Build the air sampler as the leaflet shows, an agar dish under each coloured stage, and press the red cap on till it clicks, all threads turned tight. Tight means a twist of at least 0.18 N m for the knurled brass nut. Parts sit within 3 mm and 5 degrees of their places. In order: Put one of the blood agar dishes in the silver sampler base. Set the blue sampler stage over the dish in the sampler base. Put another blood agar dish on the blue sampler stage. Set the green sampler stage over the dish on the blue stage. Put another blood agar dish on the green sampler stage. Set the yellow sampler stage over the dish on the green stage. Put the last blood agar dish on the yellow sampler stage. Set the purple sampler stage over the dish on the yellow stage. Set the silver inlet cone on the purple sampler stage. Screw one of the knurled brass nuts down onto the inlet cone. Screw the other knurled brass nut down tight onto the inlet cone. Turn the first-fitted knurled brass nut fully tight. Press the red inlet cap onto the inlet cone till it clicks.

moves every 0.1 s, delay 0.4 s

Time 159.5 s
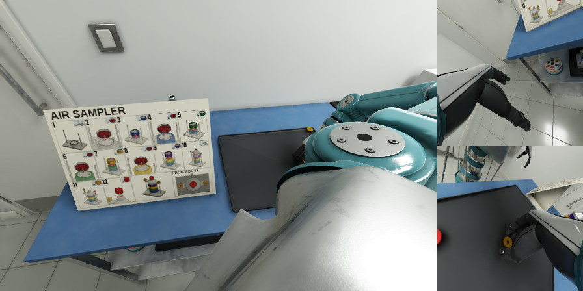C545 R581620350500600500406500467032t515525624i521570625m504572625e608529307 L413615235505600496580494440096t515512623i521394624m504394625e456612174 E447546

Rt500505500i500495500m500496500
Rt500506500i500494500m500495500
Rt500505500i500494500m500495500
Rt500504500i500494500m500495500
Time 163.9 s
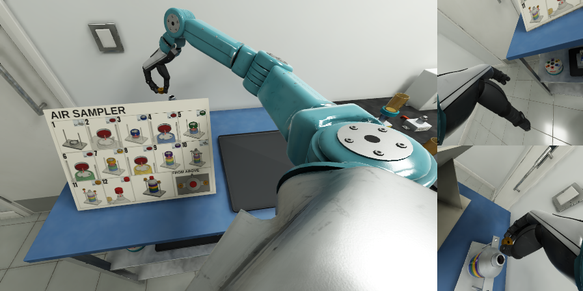C545 R446573392501600499403501522018t516530624i521562626m504563625e530543353 L413615235505600496580494440096t515512623i521394624m504394625e456612175 E447546

R500506500
hold
hold
Rt501516495m500495498
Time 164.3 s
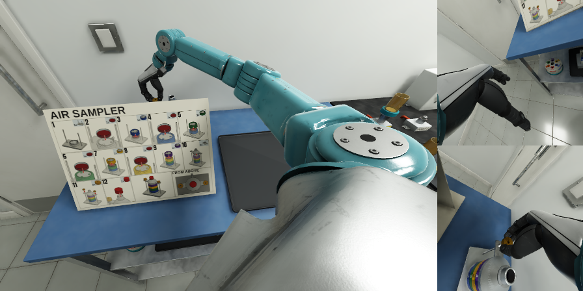C545 R440583393500600500404500527018t516530624i521562626m504563625e524547351 L413615235505600496580494440096t515512623i521394624m504394625e456612174 E447546

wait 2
R500502499
R500505499
R500506500
R500505500
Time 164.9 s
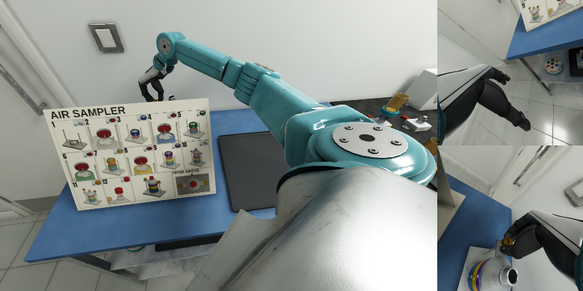C545 R440584393500600500404500527018t516530624i521562626m504563625e524548351 L413615235505600496580494440096t515512623i521394624m504394625e456612175 E447546

R500504500
R500504500
hold
R500501500t500515495
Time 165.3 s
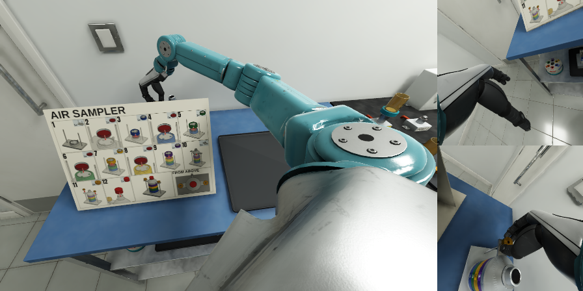C545 R440586393500600500404500527018t516530624i521562626m504563625e524548351 L413615235505600496580494440096t515512623i521394624m504394625e456612174 E447546

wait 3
Re501495501
Re503490502
Re503487502
Re503487502
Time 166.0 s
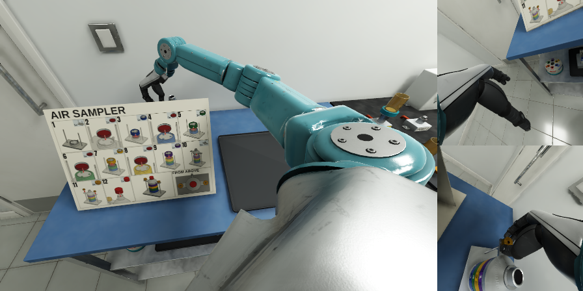C545 R440587392500600500404500527018t515530624i521562626m504563625e524549351 L413615235505600496580494440096t515512623i521394624m504394625e456612175 E447546

Re503488501
Re501487501
hold
hold
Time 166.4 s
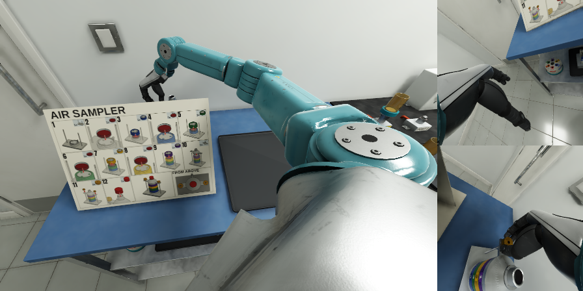C545 R440588392500600500404500527018t515530624i521562626m504563625e525546352 L413615235505600496580494440096t515512623i521394624m504394625e456612175 E447546

hold
R500501500500506500500e503495501
R500501501500513500500
R500501501500526500500
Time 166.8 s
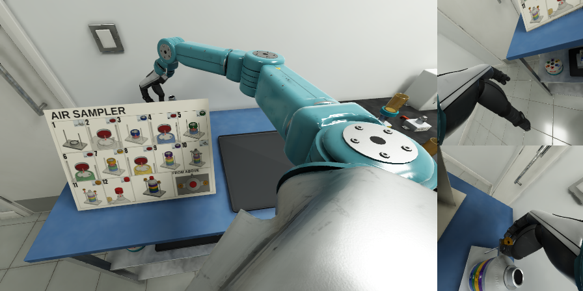C545 R440588393500600500404500527018t515530624i521562626m504563625e526541352 L413615235505600496580494440096t515512623i521394624m504394625e456612174 E447546

R500501501500537499500
R499501501500544499500e491499499
R499501501500550500500
R500501502500553500500
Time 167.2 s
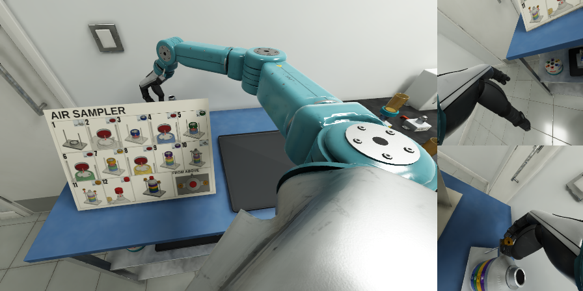C545 R440588392500600500407500536018t514530624i521562626m504563625e527539353 L413615235505600496580494440096t515512623i521394624m504394625e456612175 E447546

R500501502500554500500
R500501502501554500500
R500501502501552499500e448498477
R500501502500542499500
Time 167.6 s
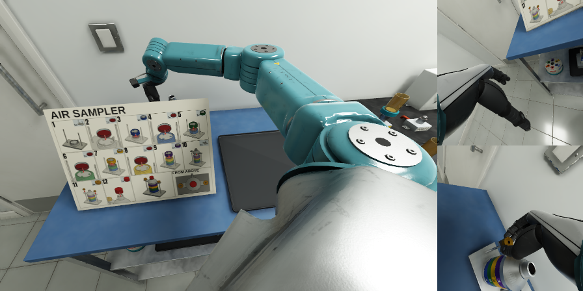C545 R440587393500600499445501583018t514530624i521562626m504563625e524538352 L413615235505600496580494440096t515512623i521394624m504394625e456612175 E447546

R501500501500523500500
hold
Rt503516496
hold
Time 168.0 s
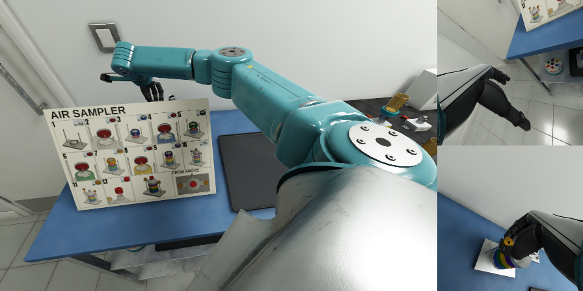C545 R439588394500600500520500598018t514529624i521561626m504563625e505538346 L413615235505600496580494440096t515512623i521394624m504394625e456612175 E447546

R500501500t502510498i500494498m500498499
Rt500502500i500499500m500499500
R500501500500498500500t499499500i500501500m500501500
R500501500500496500500i500502500m500502500
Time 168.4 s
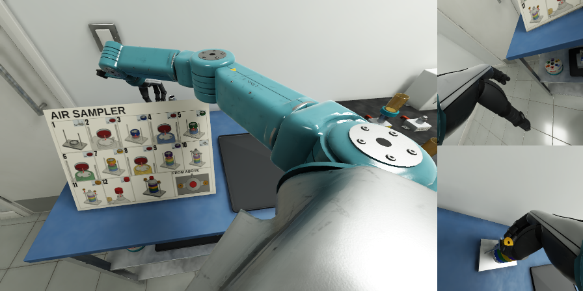C545 R439588394500600500539500592018t514529624i521561626m504563625e498538342 L413615235505600496580494440096t515512623i521394624m504394625e456612174 E447546

R500501499500492500500t500498500i500502500m500503500
R500500499500484500500t500498499i500502500m500503500
R500500500500473500500t500498499i499502500
R500500499499462500500t500500499
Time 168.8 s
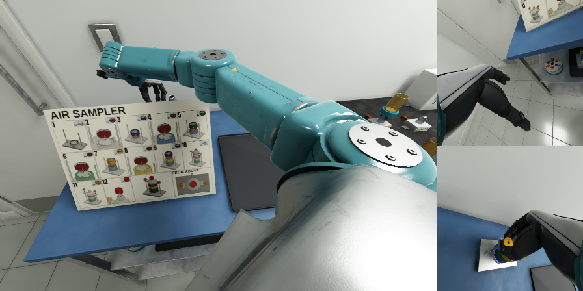C545 R440588394500600500538500593021t514527625i521562626m504564625e498538342 L413615235505600496580494440096t515512623i521394624m504394625e456612174 E447546

R500500499499454500500t501500500i500504500e544498516
R500499499500450500500m500501500
R500499498500450501500t501500501i500502500
R501500498499451501500
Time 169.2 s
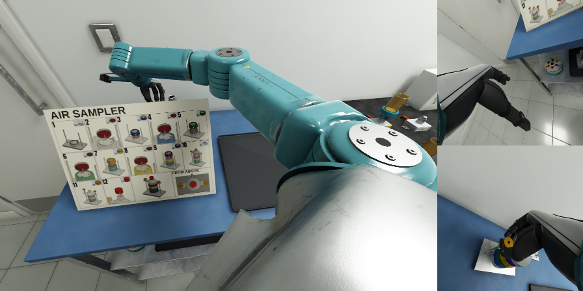C545 R440588393500600500508500600026t514525624i521565626m504567625e506538346 L413615235505600496580494440096t515512623i521394624m504394625e456612174 E447546

R501500499499452501500
R501500500499454501500
R501499501500456501500
R500500501500458500500
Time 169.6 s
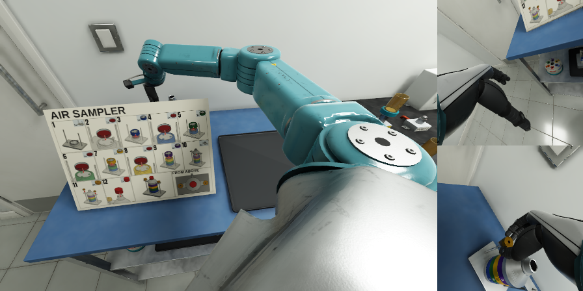C545 R440588392501600500440500580028t515525624i521568626m504568625e523538352 L413615235505600496580494440096t515512623i521394624m504394625e456612174 E447546

R501500501500460500500
R500500499500466500500
R500501499501481500500
hold
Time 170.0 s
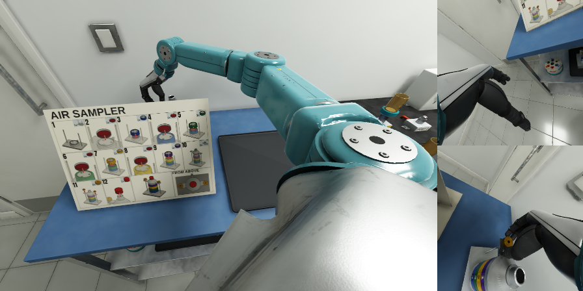C545 R440588393500600500403500526028t515525625i521568626m504568625e526542352 L413615235505600496580494440096t515512623i521394624m504394625e456612174 E447546

hold
R501500500500500500500
R500499500500501500500t500505500i500494500m500496500
R500498500500503500500t500506500
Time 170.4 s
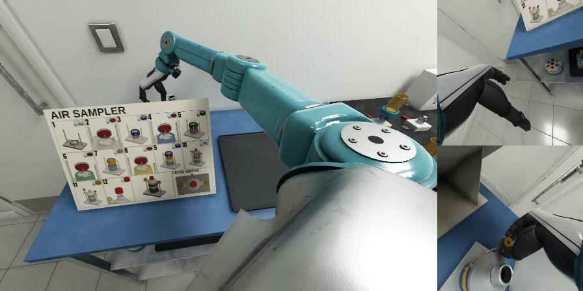C545 R440588393500600500401500488028t515525625i521568626m504568625e515542350 L413615235505600496580494440096t515512623i521394624m504394625e456612174 E447546

R500498501500507500500t500506500i500494499m500495500
R500499501500515500500t500500499i500498499m500495500e519497505
R500500500500524500500t501506498i500494498m500499499
R500499500500533500500t501513497i500491498m500499499
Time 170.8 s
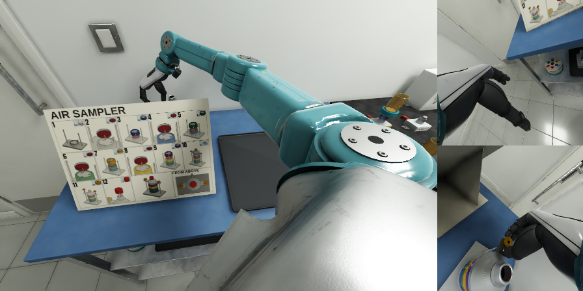C545 R440588392500600500401500488023t515528625i521565626m504566625e515542350 L413615235505600496580494440096t515512623i521394624m504394625e456612174 E447546

R500499500500540500500t502518495i500488497m501497498
R499499500500543500500t502516495m501495498
R499500500500544501500i499488496e499501501
R499500501500546501500m500494498
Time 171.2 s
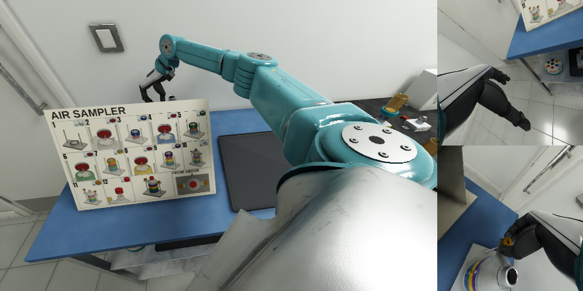C545 R440588393501600500401501515020t515529624i521563625m504564625e522542352 L413615235505600496580494440096t515512623i521394624m504394625e456612174 E447546

R499499501500551500500
R499499502500555500500
R500499502501556500500
R500499501501553500500
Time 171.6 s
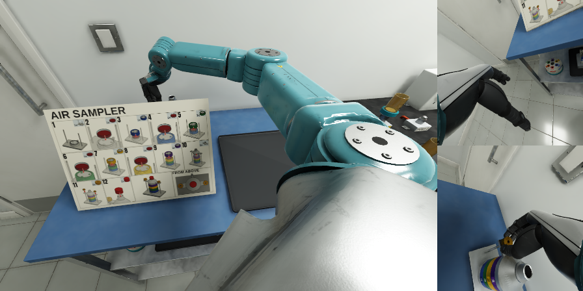C545 R440587392500600500429501571018t514530624i522562626m504564625e527540353 L413615235505600496580494440096t515512623i521394624m504394625e456612174 E447546

R500499501500545500500
R500499501500538500500t503517495m500496498
R500499501501533499500
R501499500501521499500
